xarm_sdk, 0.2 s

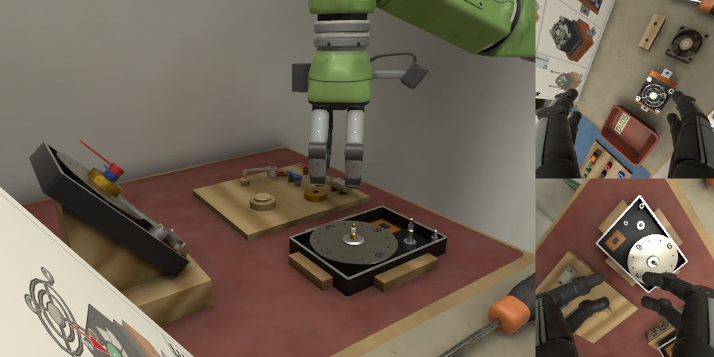R 445 -473 72, 5 3 -100, 90 44 6, 47, tips 18 -33 135, 18 30 131, -18 30 131, -18 -29 131. L 611 -57 147, 39 -19 -90, -92 -10 -38, 126, tips 18 74 147, 18 -74 147, -18 -74 147, -18 74 147. Camera 887 -235 273, -74 -57 -37, -60 80 -3
right.set_servo_cartesian([444.7, -473.1, 71.8, 176.5, 0.0, 116.3])
right.set_gripper_position(314)
right.move_thumb(18.4, -33.0, 134.6)
right.move_index(18.4, 29.5, 131.3)
right.move_middle(-18.4, 29.7, 131.3)
right.move_ring(-18.4, -29.3, 131.0)
left.set_servo_cartesian([610.8, -56.5, 147.4, -157.0, -12.2, -89.0])
left.set_gripper_position(850)
left.move_thumb(18.4, 74.0, 146.6)
left.move_index(18.4, -74.1, 146.5)
left.move_middle(-18.4, -74.1, 146.5)
left.move_ring(-18.4, 74.1, 146.5)

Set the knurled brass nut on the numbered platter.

right.set_servo_cartesian([429.7, -489.6, 71.7, 177.5, 0.2, 126.3])
right.set_gripper_position(269)
right.move_thumb(18.4, -28.7, 130.8)
right.move_index(18.4, 26.8, 131.0)
right.move_middle(-18.4, 27.1, 131.0)
right.move_ring(-18.4, -27.1, 130.7)
left.set_servo_cartesian([610.8, -56.4, 147.5, -157.0, -12.2, -89.0])
